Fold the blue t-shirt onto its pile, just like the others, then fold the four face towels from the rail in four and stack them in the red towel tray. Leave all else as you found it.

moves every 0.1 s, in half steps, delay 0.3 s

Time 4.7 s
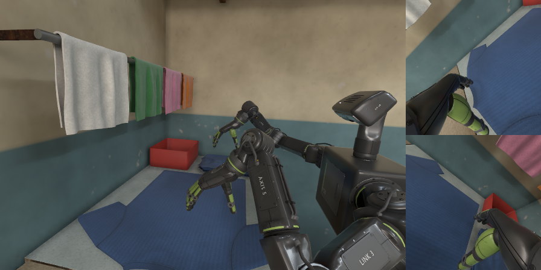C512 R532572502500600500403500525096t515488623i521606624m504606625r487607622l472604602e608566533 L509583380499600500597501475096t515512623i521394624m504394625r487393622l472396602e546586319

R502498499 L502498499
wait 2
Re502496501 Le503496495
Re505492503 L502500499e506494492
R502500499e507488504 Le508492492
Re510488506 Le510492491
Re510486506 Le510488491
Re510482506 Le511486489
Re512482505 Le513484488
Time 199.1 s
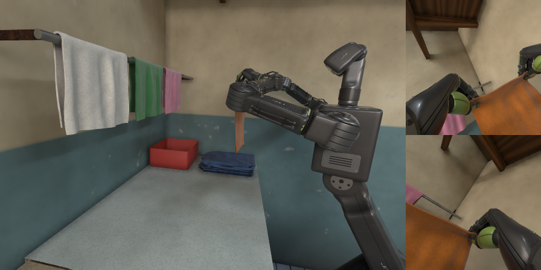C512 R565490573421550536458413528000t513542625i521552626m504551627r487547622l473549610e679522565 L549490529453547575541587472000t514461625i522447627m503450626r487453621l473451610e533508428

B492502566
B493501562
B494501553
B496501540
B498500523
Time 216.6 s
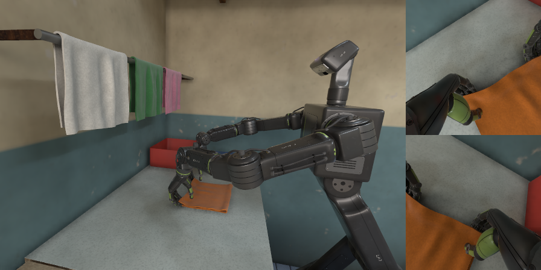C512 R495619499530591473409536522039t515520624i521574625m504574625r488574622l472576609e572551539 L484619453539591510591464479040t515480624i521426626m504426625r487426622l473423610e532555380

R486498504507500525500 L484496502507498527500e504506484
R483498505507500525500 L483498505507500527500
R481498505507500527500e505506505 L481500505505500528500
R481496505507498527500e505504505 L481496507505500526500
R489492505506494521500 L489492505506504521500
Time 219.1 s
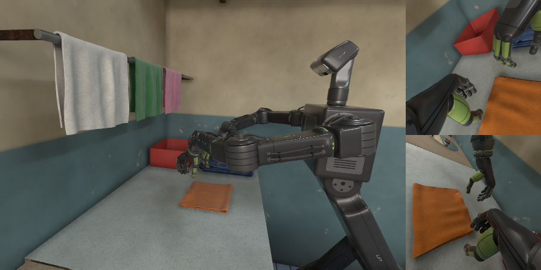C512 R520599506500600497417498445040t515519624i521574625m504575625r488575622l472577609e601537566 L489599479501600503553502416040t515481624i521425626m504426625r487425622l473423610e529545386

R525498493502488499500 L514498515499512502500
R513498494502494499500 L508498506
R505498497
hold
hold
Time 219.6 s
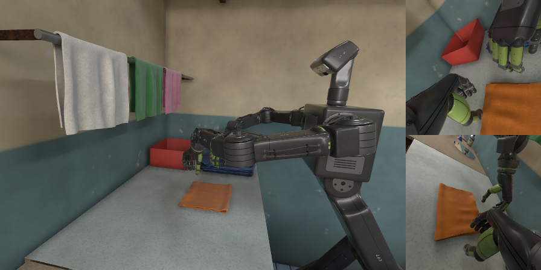C512 R530598504500600500426500432040t515519624i521574625m504575625r488575622l472577609e605537568 L494599486500600499539500408040t515481624i521425626m504426625r487425622l473423610e529545392

hold
hold
L501498496
hold
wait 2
R504498491500494500500t500503500i500499500r500497500l501497500 L507498504500504500500t500496500i500502500m500501500r500503500l500503500
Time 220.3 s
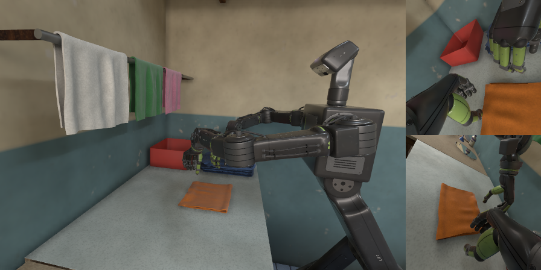C512 R530598504501600500427500432040t515519624i521574625m504575625r488575622l472577609e605537568 L493598485500600500539500408040t515481624i521425626m504426625r487425622l473423610e529545392

R508500483500490500500t501512498i499494499m500497499 L512500513500508500500t500490498i500505499m500503499
R510504477500486500500t500504500i500498500m500499500 L515504525502514499500t500496500i500502500m500501500
R513506472500482500500t501512498i500493499m500496500e486500493 L518506530502518499500t501491498i500505499m500503499e503504534
R513512470501478502500t500500501i500499500m500500501e481504491 L519512532500520500500t500501500i500501500m500501500
R512516468501476502500t500508499i500495500m500497500e481508491 L519514532500522500500t500504501i500499500
R513522470500476500500t499492501i500503501m500500501 L520520528502522499500
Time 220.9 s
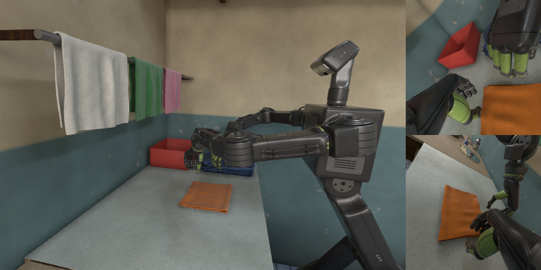C512 R531599501501600500433500426031t515526623i521571625m504573625r488572622l473574609e603537567 L496599490500600500532500405031t515474624i521429625m504428625r487428622l473426610e529546397

R512524474500476500500 L516522523502522499500
R509526479500474500500m500501500 L513528517500522500500
R508528483500474500500 L510528516501522502500
R505530488500478500500 L509530510502522501500
R504532493500482500500 L505530503502518499500
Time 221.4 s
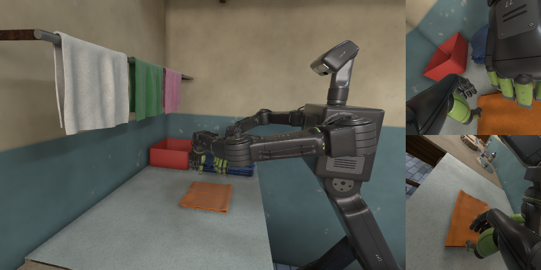C512 R534605494500600500451500413032t515524624i521570625m504571626r488572622l473574609e598541564 L500605498501600500512500401034t515477624i521429625m504429625r487428622l473426610e532550406

R503534495501488502500 L504534499500510500500
R501536498 L503534497
R501530498500500500500 L503528497
R501520498 L501520498
R501510498 L501510498
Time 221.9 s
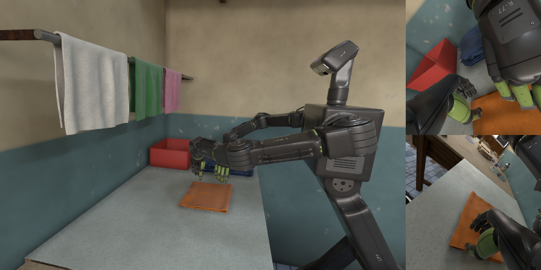C512 R535615492500600500466500406034t515523624i521571625m504572625r488572622l473574609e596547562 L501615500500600500496500400034t515477624i521429625m504429625r487428622l473426610e535556412

hold
hold
hold
hold
hold
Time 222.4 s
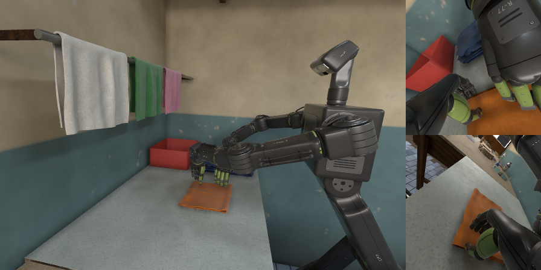C512 R535619492500600500466500406034t515523624i521571625m504572625r488572622l473574609e596548561 L501619500500600500497500400034t515477624i521429625m504429625r487428622l473426610e536558413

hold
hold
R499502496 L503502495
R498506494 L500506494
R500504494 L500504494
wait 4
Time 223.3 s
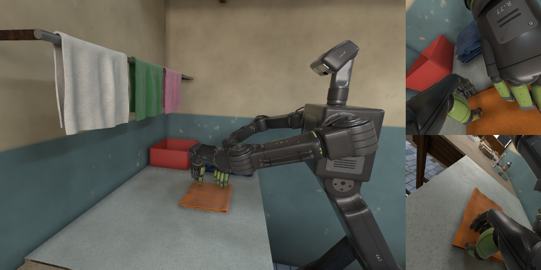C512 R534620492500600500466500406034t515523624i521571625m504572625r488572622l473574609e595549561 L501620500500600500497500400034t515477624i521429625m504429625r487428622l473426610e536558413

R501500498 L503500497
R501502498 L503502497
R501504498 L501504498
R501504498 L501506498
R501504498 L503506497
R501504498 L503506497
R501504498 L501506498m500500501
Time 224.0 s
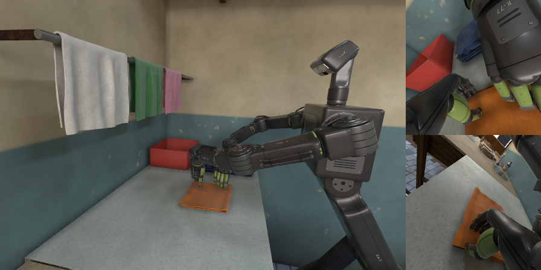C512 R534621492500600500466500406034t515523624i521571625m504572625r488572622l473574609e595549561 L501621500500600500497500400034t515477624i521429625m504429625r487428622l473426610e537559413

Rt500500501 L501506498
Ri500501500 Lt499500500
R501504498
L503506495m500499500
Rm500500501 Lm500498500
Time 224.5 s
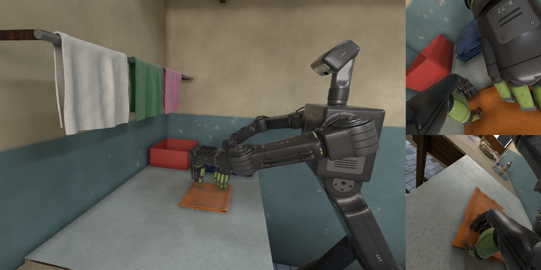C512 R534622491500600500466500406033t515523625i521571625m504571625r488572622l473574609e595550561 L501622500500600500497500400034t515478624i521429625m504430625r487428622l473426610e537559414

R502504499502500499500
Rt501499500 Lm500498501
Ri500502500
R501504498t500506500i500496500m500495500r500495500l500495500 Lt500495500i500504500m500504500r500505500l500504500
R501504496 L502506493
R500504494m500494500r500495500l500495500 L502506491i500504500m500505500r500505500l500504500
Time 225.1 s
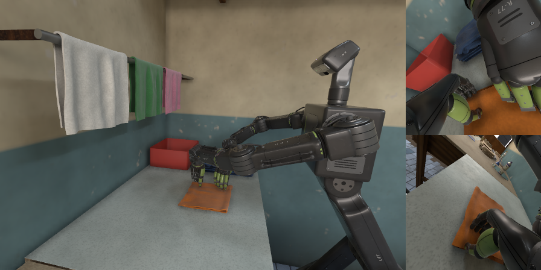C512 R534622491499600500466500406033t515522625i521571625m504571625r488571622l473573609e595550560 L501622500500600500497500400034t515477624i521428625m504429625r487429622l473426610e537559414

R500504494t500507499i500496500m500494499r500495500l500495500 L502506491t500495500i500504500m500504500r500505500l500505500
R501504496i500496500m500494499r500495500l500495500 L502506491t500495500i500504500m500504500r500505500l500505500
R501504496t500506500i500496501m500495500r500495500l500495500 L501506489t500495500i500504500m500504500r500505500l500506500
R500504494t500505500i500496500m500495500r500495500l500495500 L501508489t500494499i500504500m500504500r500505500l500506499
R500504494t500505500i500495500m500495500r500495500l500495500 L501508489i500504500m500504500r500505500l500506499
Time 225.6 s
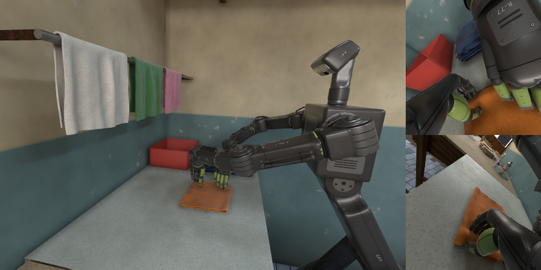C512 R534622490499600500466500406020t515529625i521565625m504564625r488564622l473565609e594550560 L501622499500600500497500400024t515474625i521434625m504435625r487436622l472433610e537560413

R500504494t501507500i500494500m500495500r500495500l500495500 L501506489t500495500i500505500m500504500r500506500l500506500
R500504494t501507499m500495500r500495500l500495500 L501506489i500505500m500504500r500506500
R500504494t501509499i500493500m500494500r500495500l500495500 L501506489t500496500i500506500m500504500r500506500l500505500
R500506494t501504499i500493500m500494500r500494500l500495500 L501508489t500495500i500506500m500504500r500506500l500506500
Ri500492499m500494499r500494499l500495500 L501508489t500494500i500507499m500505500r500506500l500506500
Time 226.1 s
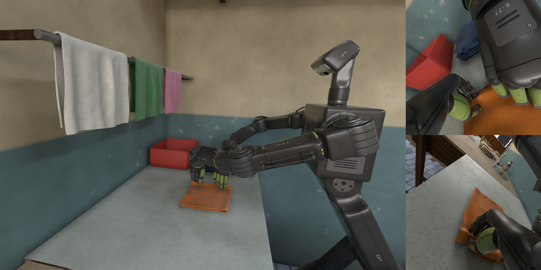C512 R533621489499600500466500406010t514533626i521558626m504558626r488556622l472558609e593550559 L501622497500600500497500400013t515468625i521440626m504440625r487445622l472442609e536560411

Ri500491498m500493499r500494499l500495500 Lt500494500i500509499m500503500r500505499l501505500
R502506499i500496499m500494500 L500508492t501491498i499508498m500502499r500500499l501500500
Rt501507499i500496499r500497500 Lt503477491i498516494m500507497r500500499l501500500
Rt502522493i499490496m501496497 Lt505464483i498523490m501512495l500501500
R504504501t504535487i498483493m501493495 Lt505462480i498525489m501513495r500501500
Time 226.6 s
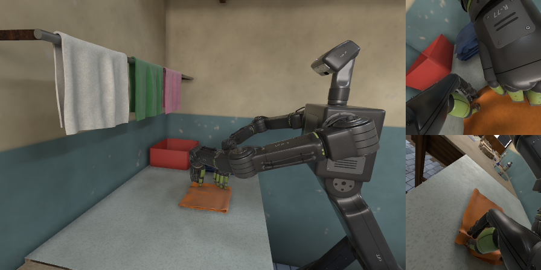C512 R533621488499600500466500406005t514530626i521551626m504551626r487549622l472550609e592550559 L501621497500600501497501400008t515466626i522443627m504442626r487452622l472450609e536560410

Rt505544479i497478489m501490493 Lt506464481
hold
L500508492
Lr501501500
hold
R504502499 L500504492
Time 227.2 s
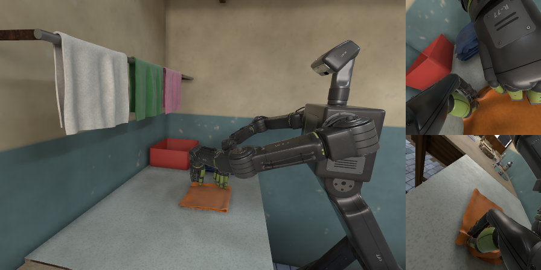C512 R533621488499600500466500406001t514534625i521550626m504551626r487548622l472549609e592550559 L501621497500600501497501400002t515461624i522445627m504443626r487451621l472451609e536560410

R504496499 L500498492r500501500
R501486498 L499490490
R500476494499502498500 L499478488m500512494
R501468489 L499468488498500501500
R500466485 L498464486
R499466482502500499500 L498464484501500502500
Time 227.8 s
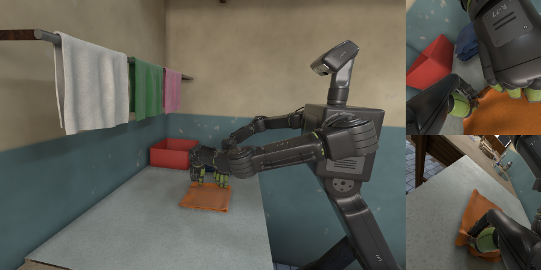C512 R533619488500600500466500406001t514535625i521550626m504552626r487548622l472549609e592549559 L501619496500600500497500400001t515461624i522445627m504444626r488452622l472451609e535559407

R496466478 L497464480502500501500
R496466476503500497500 L496466476504500499500
R495468472505500497500 L494468471506500498500
R494472469506500498500 L494470469506500500500
R493476467506500498500 L494476469506500500500
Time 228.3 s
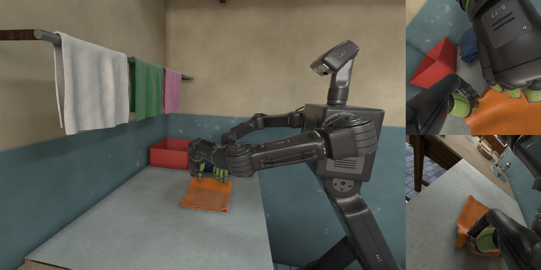C512 R532610483501600502465502406001t514535625i521550626m504552626r487548622l472549609e589545558 L500610491500600501497501400001t515461624i522445627m503444626r488452622l472451609e532555401

R495480466506500498500e467482476 L494480469506500500500
R493482465508500498500 L493484465508500500500e496498464
R493486465508500498500 L493486465508500500500
R493488467508500498500 L493488467508500500500
R497492472507500496500 L494492471506500500500
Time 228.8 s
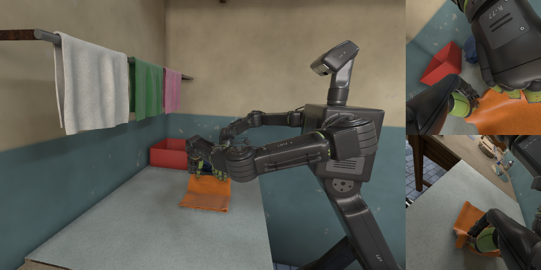C512 R530604475503600508466508406001t514535625i521550626m504552626r487548622l472549609e581540552 L498605483500600508497508400001t515460624i522445627m503444626r488452622l472451609e531555390

R496494478 L496494476506500498500t505465482
R498496486502500499500 L498496486
R502498493
hold
hold
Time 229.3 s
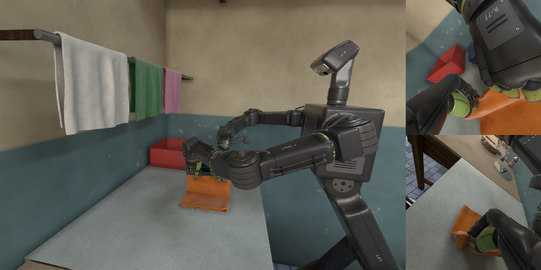C512 R528603468505599513466514407001t514535625i521550626m504552626r487548622l472549609e575539546 L496603476501599513497513401001t515460624i522445627m503444626r488452622l472451609e532556383

hold
R501498496504500499500 L501498496504500501500
R499498490510500497500 L499498490509500502500
R498500484513500494500 L498498484513500501500
R497500480515500494500 L497500482516500500500
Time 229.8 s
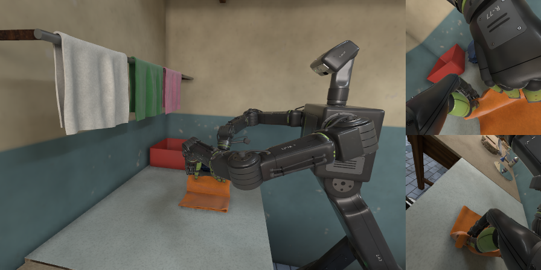C512 R528603468506599514466515407001t514535625i521550626m504552626r487548622l472549609e574538545 L496603477501599514497514401001t515460624i522445627m503444626r488452622l472451609e532556382

R496500478519500495500 L497500480521500501500
R498500476521500494500 L496502478523500500500
R498502476523500492500 L496502478525500500500
R498502476523500492500 L496502478525500500500
R498504478521500492500 L496504478523500500500
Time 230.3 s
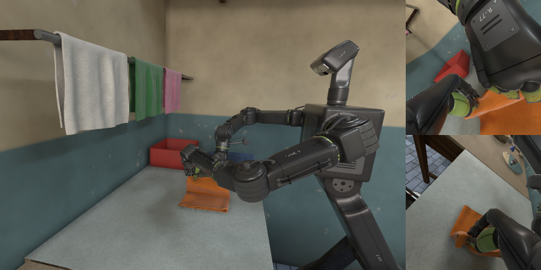C512 R526603464511595529467531411001t514535625i521550626m504551626r487548622l472549609e566535535 L494603472501595530497530405000t515460624i522444627m503444626r488452622l472451609e535563375

R496506478521500492500 L497504480523500500500
R496506478521500492500 L497506480523500500500
R498508478521500492500 L497508480525500500500
R499512480523500492500 L497512480524500498500
R499514480523500492500 L497514482522500498500
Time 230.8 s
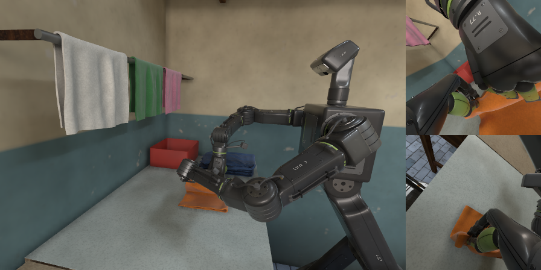C512 R525605459517586548471551419001t514535625i521550626m504551625r487548622l472549609e559533519 L493604467501586550496550414000t515459624i522444627m503444626r488452622l472451609e542572369

R497518482521500492500e488526433 L498518484523500500500
R499520482521500492500e495540435 L498520484523500500500e518526512
R502520483519500493500e498542438 L498518486523500500500
R500516485517500493500e500534440 L497514488521500501500
R502516491515500494500e503530449 L499516490514500498500
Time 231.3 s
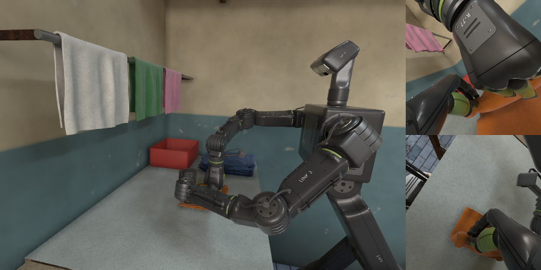C512 R524609454524573564475569432000t514535625i521550625m504551625r487548622l472549609e556538501 L492609462502573568497568427000t515459624i522444627m503444626r488452622l472451609e548582370

R502510493510500497500e503522464 L500508494510500499500
R503504495504500499500e503516481 L501502498506500500500
hold
hold
hold
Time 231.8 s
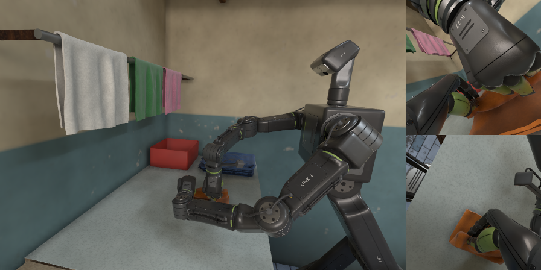C512 R523612451526564572478577440000t514535625i521550625m504551625r487548622l472549609e556544491 L491612459502564577497577436000t515458624i522444627m503444626r488452622l472451609e550585373

hold
R505500503500500500500
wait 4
L501496504
hold
hold
R504504499 L501502502
R503510497 L500508500
R503512495e506522490 L499510498
R505512495e506524490 L499508498
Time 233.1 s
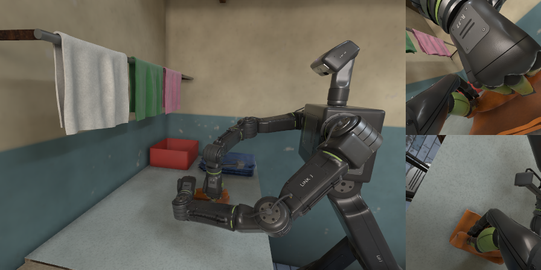C512 R523612451526564572478577440000t514535625i521550625m504551625r487548622l472549609e556545490 L491612459502564577497577436000t515458624i522444627m503444626r488452622l472451609e550585373

Re505518495 L501504502
hold
hold
hold
R502498501500500500500 L502498501
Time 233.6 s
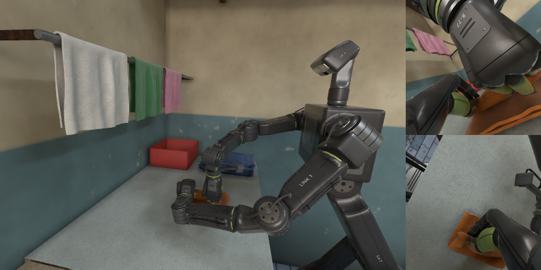C512 R523615450526564572478577440000t514535625i521550625m504551625r487548622l472549609e557549489 L491615458503564577497577436000t515458624i522444627m503444626r488452622l472451609e550585374

hold
L502496501
hold
hold
hold
R502498501 L502498501
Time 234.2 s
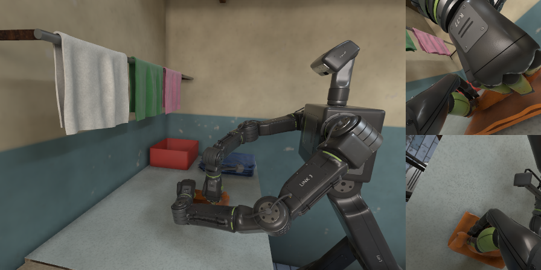C512 R523615450526564573478577440000t514535625i521550625m504551625r487548622l472549609e557549489 L491615458502564577497577436000t515458624i522444627m503444626r488452622l472451609e550585374

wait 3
Rt506539480
Rt505533485i498484492m500494496r500503500l499503501 Lt504474486i498520491m501508495r499497500l499497500
Rt502512495i500503500m500506499r499511501l498512501 L502496501t501494496i499501498m501498498r499489501l498489501
Rt501491499i500516500m500515500r499520500l499519501 Lt501515501i501492498m501488499r499480500l500479500
Rt500485500i500519500m500518500r500523501l501517500 Lt502520502i503488499m501487500r500478501
Rt501482500i499517498m500516500r501514499l501510499 Lt501521502i502486499m500487500r501487499
Rt500491500i499510499m500507500l502507499 Lt500510500i501491500m500495500l501494499
